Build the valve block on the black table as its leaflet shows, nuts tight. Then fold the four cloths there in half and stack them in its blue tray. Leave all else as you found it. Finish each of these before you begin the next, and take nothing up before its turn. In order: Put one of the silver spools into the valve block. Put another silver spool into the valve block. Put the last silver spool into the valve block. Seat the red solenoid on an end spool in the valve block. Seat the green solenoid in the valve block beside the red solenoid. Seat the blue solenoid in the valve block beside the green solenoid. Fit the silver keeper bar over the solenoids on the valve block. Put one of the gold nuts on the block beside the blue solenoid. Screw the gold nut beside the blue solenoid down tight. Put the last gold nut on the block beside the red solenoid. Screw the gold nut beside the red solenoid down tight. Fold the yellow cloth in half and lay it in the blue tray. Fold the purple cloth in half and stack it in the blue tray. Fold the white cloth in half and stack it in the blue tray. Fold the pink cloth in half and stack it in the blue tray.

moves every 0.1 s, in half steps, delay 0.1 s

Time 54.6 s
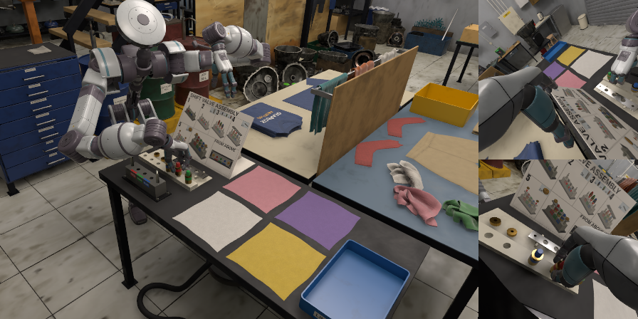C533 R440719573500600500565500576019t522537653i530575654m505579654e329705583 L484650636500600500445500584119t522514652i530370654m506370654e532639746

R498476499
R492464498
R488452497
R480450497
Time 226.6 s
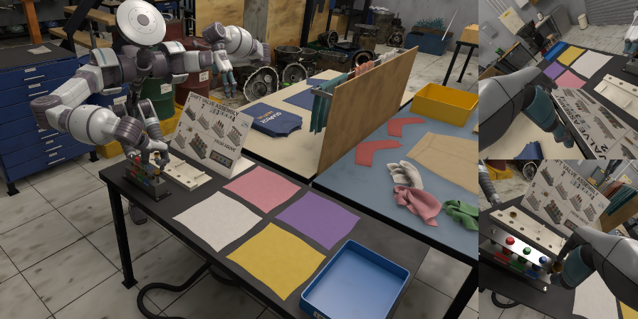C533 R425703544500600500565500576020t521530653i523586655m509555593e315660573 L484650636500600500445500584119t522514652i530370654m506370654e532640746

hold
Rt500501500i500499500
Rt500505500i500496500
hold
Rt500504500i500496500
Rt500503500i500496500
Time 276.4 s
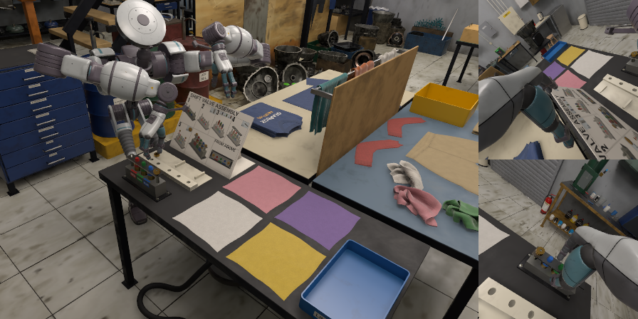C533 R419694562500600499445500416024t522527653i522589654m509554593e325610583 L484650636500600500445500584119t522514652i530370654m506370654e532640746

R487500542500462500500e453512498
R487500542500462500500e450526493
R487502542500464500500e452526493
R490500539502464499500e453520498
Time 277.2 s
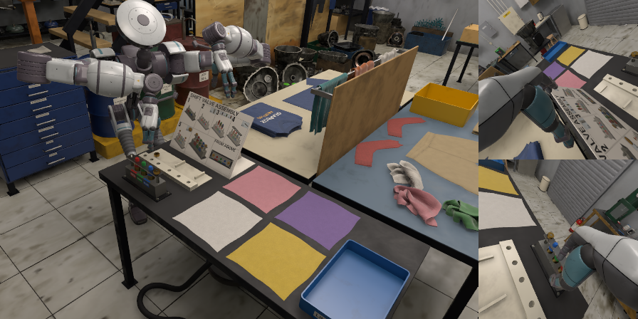C533 R415694578500600499495499400024t522527653i522589654m509554593e306618581 L484650636500600500445500584119t522514652i530370654m506370654e532640746

R493502535502464499500e457540497
R494506538501464498500e463538498
R495508540500464500500e465524501
R497508541500462500500e464512505
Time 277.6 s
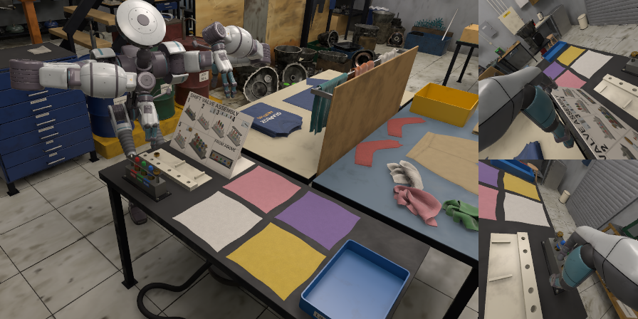C533 R413695586500600499521499402024t522527653i522589654m509554593e298625581 L483650636500600500445500584119t522514652i530370654m506370654e532640746

R497510543502462501500
R497512543502462499500
R497514541502464499500
R497516541502464499500
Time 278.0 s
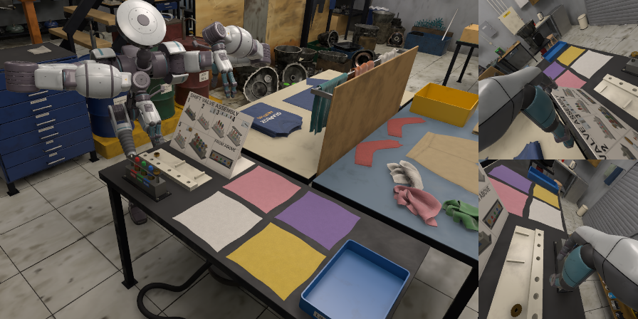C533 R413697594500600499546499411024t522527653i522589654m509554593e292628582 L484650636500600500445500584119t521514652i530370654m506370654e532640746

R497518541502462499500
R499520543500462500500e474516503
R497520541500462500500e476510506
R497522541502464499500
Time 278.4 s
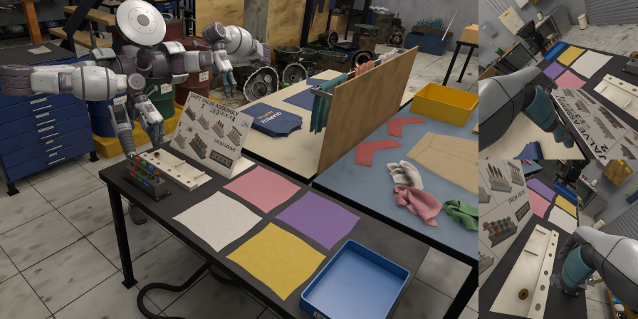C533 R412700603500600499567499426024t522527653i522589654m509554593e287632582 L483650636500600500445500584119t522514652i530370654m506370654e532640746

R496524538502464499500
R494526536502462499500
R494528531502462501500
R492530529502464501500e474518505
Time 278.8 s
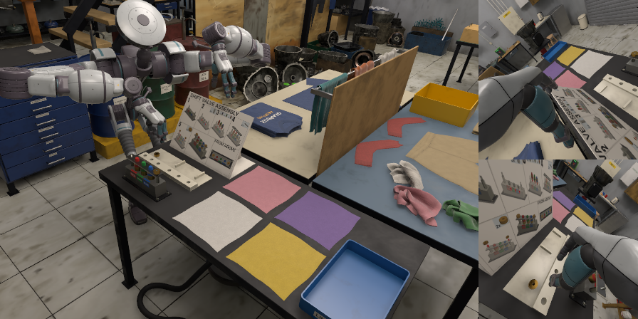C533 R412705610500600499584500446024t522527653i522589654m509554593e282635583 L484650636500600500445500584119t522514652i530370654m506370654e532640746

R490532528502464501500e476520506
R491536527502464499500e475518508
R490540522502468499500e480526505
R490550516501476498500e487530503
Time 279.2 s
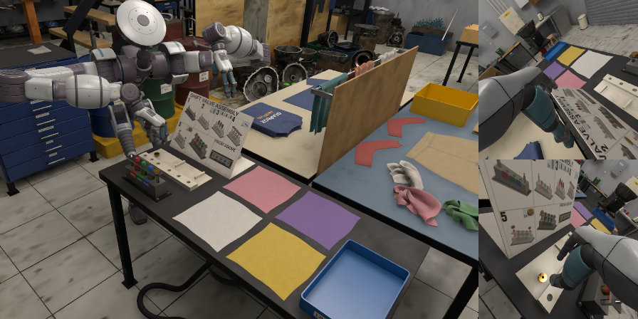C533 R410712616500600499595500469024t522527653i522589654m509554593e278639584 L483650636500600500445500584119t522514652i530370654m506370654e532640746

R491556512500482500500e492528500
R491552510502488501500e499526498
R497532503e499520498
R502510501501498498500e500504500
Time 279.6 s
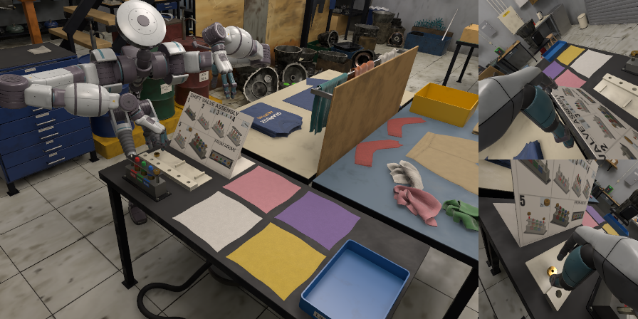C533 R408722618500600500598500481024t522527653i522589654m509554593e276645584 L484650636500600500445500584119t522514652i530370654m506370654e532641746

R497510503
hold
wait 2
R500502500
R500504500
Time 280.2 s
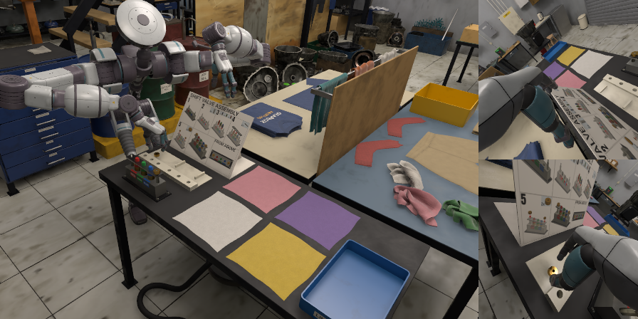C533 R408723619500600500598500481024t522527653i522589654m509554593e276645584 L484650636500600500445500584119t522514652i530370654m506370654e532640746

R498506499
R496508499
R496510499500498500500
R498512499
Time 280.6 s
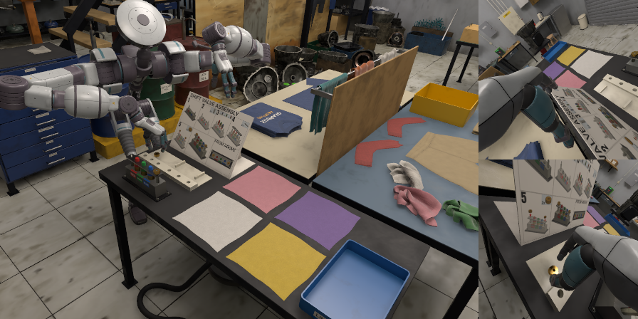C533 R408724619500600500598500481024t522527653i522589654m509554593e276646584 L484650636500600500445500584119t522514652i530370654m506370654e532640746

R499512498
R500512500
R500512500
R500514500
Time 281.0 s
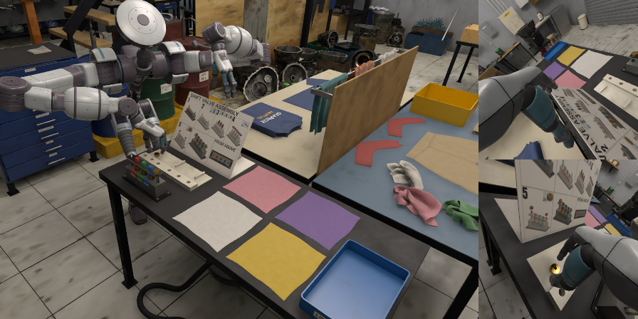C533 R407727618500600500598500482024t522527653i522589654m509554593e275648584 L484650636500600500445500584119t522514652i530370654m506370654e532640746

R500514500
R500512500
R500508500
R500506500
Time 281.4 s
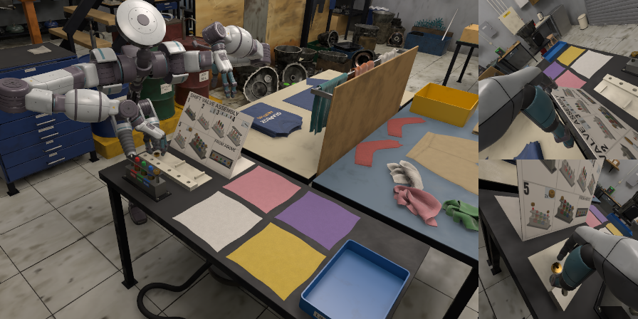C533 R408729618500600500598500482024t522527653i522589654m509554593e276649584 L484650636500600500445500584119t522514652i530370654m506370654e532640746

hold
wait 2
Rt500502500i500498500
Rt500504500i500496500
Rt500504500
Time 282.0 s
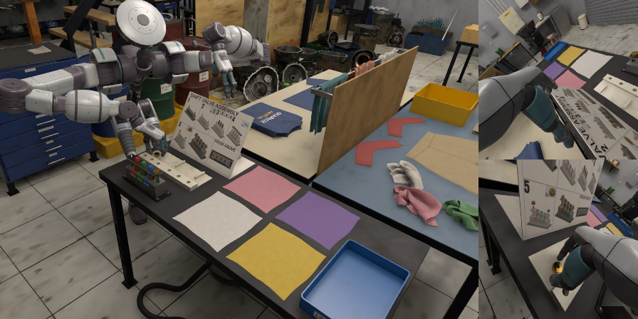C533 R408730618500600500598500482022t522528653i522588654m509554593e276650584 L484650636500600500445500584119t522514652i530370654m506370654e532640746

Rt500504500i501496500
Rt500504500i501496500
hold
Rt500504500i500496500
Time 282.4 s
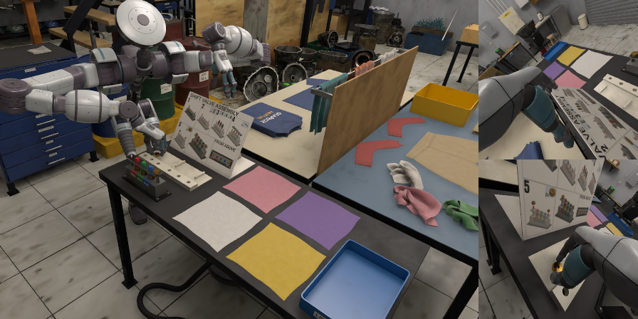C533 R408730618500600500598500482015t522533653i523583654m509554593e276650584 L484650636500600500445500584119t522514652i530370654m506370654e532640746

Rt500504500
Ri500496500
Rt500501499i500499499
Rt500505499i501495499m500500497
Rt500508498i501492498m500499496
hold
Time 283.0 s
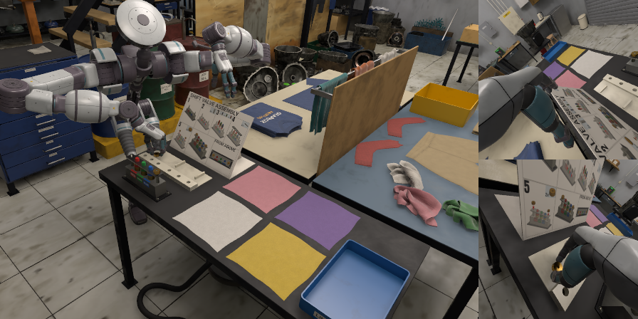C533 R408730618500600500598500482011t522536653i523580654m509554591e276650584 L484650636500600500445500584119t522514652i530370654m506370654e532640746

Rt501509498i501492498m500500496
Ri501492498m500500496
Rm500500496
Rm500500496
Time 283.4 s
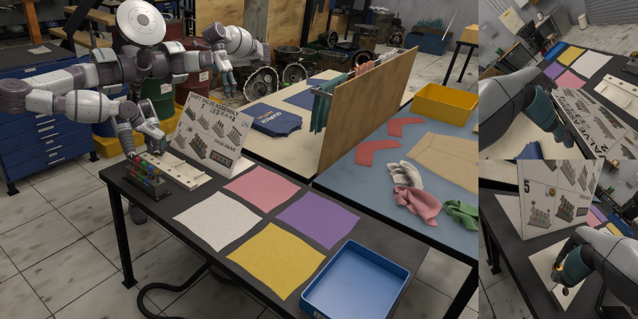C533 R408730618500600500598500482010t521536653i523579654m509554586e276650584 L484650636500600500445500584119t522514652i530370654m506370654e532640746

Rt501509498i501491498m500500496
R500494500t502512497i502489497m500500496
R500484500500498500500
R500470500500494500500t502513497i502488497m500501498e497474503
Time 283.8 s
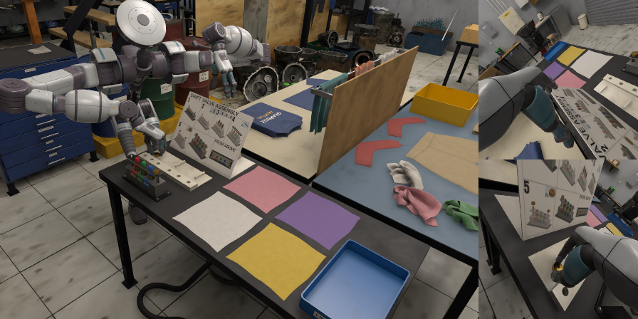C533 R408729618500600500598500482009t521537653i524579654m509554581e276649584 L484650636500600500445500584119t522514652i530370654m506370654e532640746

R500458500500490500500m500501498e494470509
R499450496499484502500
R498448491501476502500m500501499
R496452484502470501500
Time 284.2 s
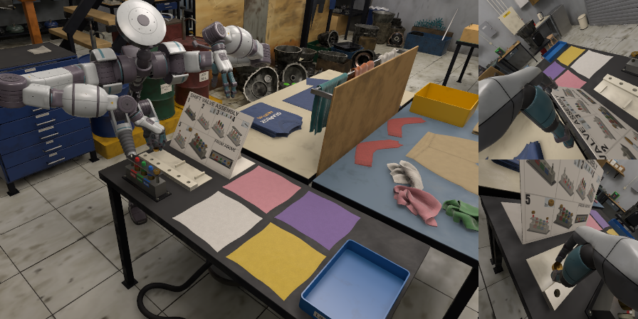C533 R407721618500600499600500491009t522537653i524579655m509555579e274644585 L484650636500600500445500584119t522514652i530370654m506370654e532640746

R494456476500466500500
R490458466500466500500
R488460460502468501500e482490512
R487464455502468501500e487494509
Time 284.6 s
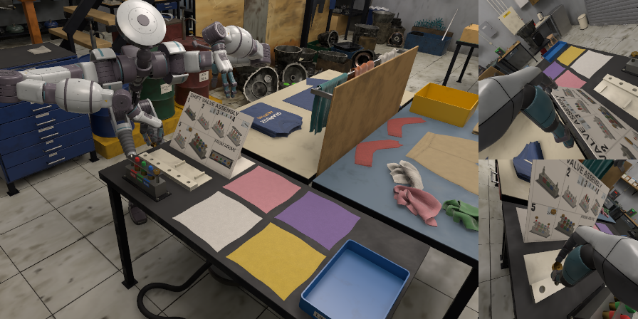C533 R406712613500600499599500514010t522537653i524579655m509555579e270641588 L484650636500600500445500584119t522514652i530370654m506370654e532640746

R488468453500468500500e495500505
R486470453500468500500e495504503
R484472452501468502500e498502499
R482472445501468502500e501502498
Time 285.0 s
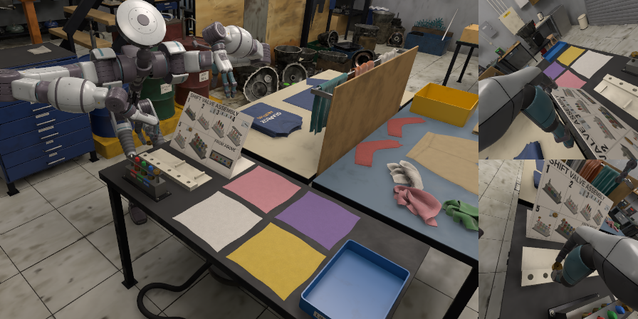C533 R403705604501600500593500536010t522537653i524579655m509555579e267641589 L484650636500600500445500584119t522514652i530370654m506370654e532640746

R480472437499470502500
R474474427499472502500
R472474420499474502500
R470478417501472502500e512500493
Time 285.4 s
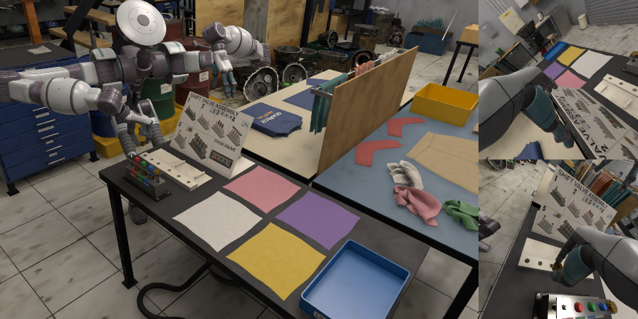C533 R398700591501600500584500554010t522537653i524579655m509555579e267642589 L484650636500600500445500584119t522514652i530370654m506370654e532640746

R470478417501472502500e519494491
R476484429499472502500
R480488443499474502500
R487500465499478504500
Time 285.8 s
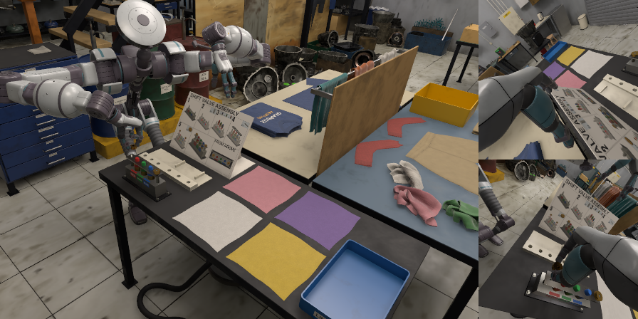C533 R393695576501600501572499570010t522537653i524579655m509555579e270642588 L484650636500600500445500584119t522514652i530370654m506370654e532640746

R495512482499484504500
R499522496
R500524500
R500516500
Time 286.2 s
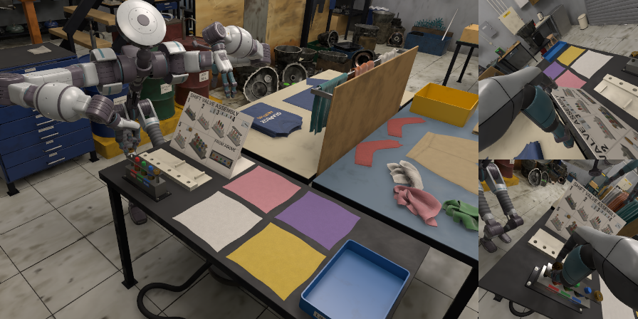C533 R391698572500600501565499576010t522537653i524579655m509555579e273643586 L484650636500600500445500584119t522514652i530370654m506370654e532640746

hold
R500500500
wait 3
R498502501
R496504501
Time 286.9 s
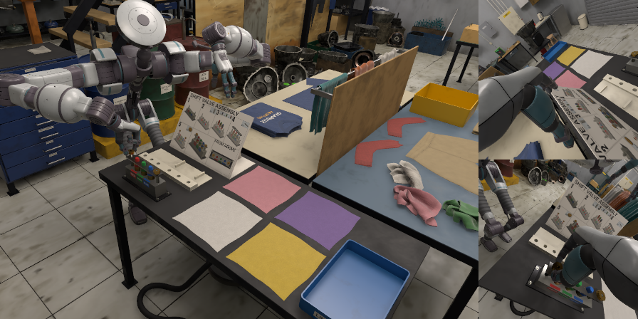C533 R391699572500600500565500576010t522537653i524579655m509555579e273644586 L484650636500600500445500584119t522514652i530370654m506370654e532640746

R498506501t503512497
R500506500
R500506500
R500506500
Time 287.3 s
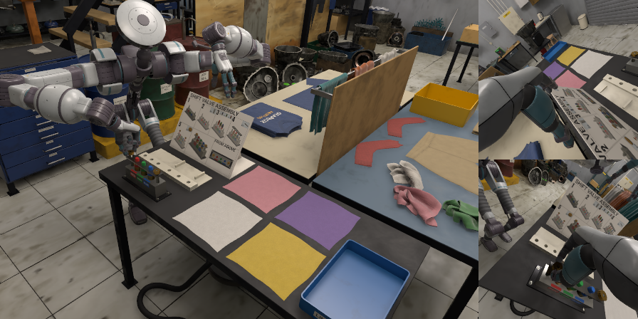C533 R391700573500600500565500576010t523537653i524579655m509555579e273644586 L484650636500600500445500584119t522514652i530370654m506370654e532640746

R498506499t501508498i500491498
Rt501504499i500495499
R500504500
R500504500m500500501
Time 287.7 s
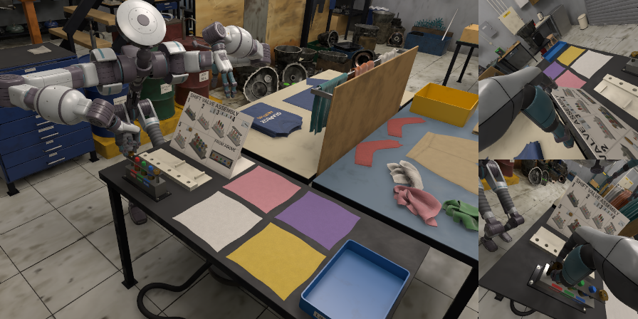C533 R391701573500600500565500576010t523537653i523580655m509555579e273645586 L484650636500600500445500584119t522514652i530370654m506370654e532640746

R500506500
R501506498
R501506498
R500500500t500505499i501493498
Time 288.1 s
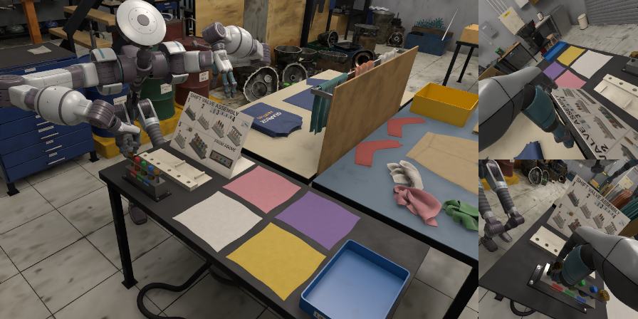C533 R391702573500600500565500576010t523537653i523580655m509555580e273645586 L484650636500600500445500584119t522514652i530370654m506370654e532640746

Rt500507499i501491498
Rm500500499
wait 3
Rt500508498
R499500498t500501499i500499499m500500502
Rt500495500i500505500m500500503
Rt497495500i503504500m500500504
